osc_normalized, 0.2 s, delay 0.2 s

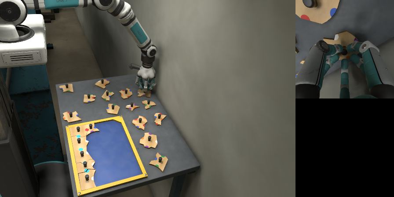R 670 150 885, 0 0 -100, 100 -2 0, 27, tips 0 -21 146, 20 -7 146, 13 18 146, -13 17 146, -20 -7 146. Base. Camera 219 -977 1751, 31 73 -62, 94 -32 9

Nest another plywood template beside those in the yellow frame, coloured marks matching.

[0.000, -0.002, -0.008, 0.000, 0.000, 0.000, 0.82, 0.000, 0.014, 0.000, -0.014, 0.007, 0.000, 0.000, 0.000, 0.000, 0.008, -0.011, 0.001, 0.012, 0.000, 0.001, 0.000, 0.000, 0.000]
